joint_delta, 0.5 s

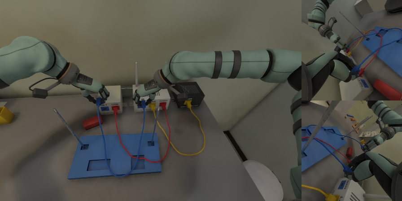R joints 104 74 -88 112 122 -45 -21, 520 -118 890, 16 1 -99, 13 99 3, 12, tips 13 28 104, 18 52 105, 3 52 105. L joints 95 52 -66 90 134 -73 -27, 552 42 906, 9 -3 -99, 16 99 -2, 12, tips 13 -27 104, 17 -52 105, 4 -51 105. Torso joints 143. Base. Camera 218 -27 1250, 63 -25 -73, -29 -96 8

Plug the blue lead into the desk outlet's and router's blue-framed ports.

R432460463484411583470488t501515494i499489496m500494498 L407461491481420561434488t502485495i500510496m500506497 B500500500
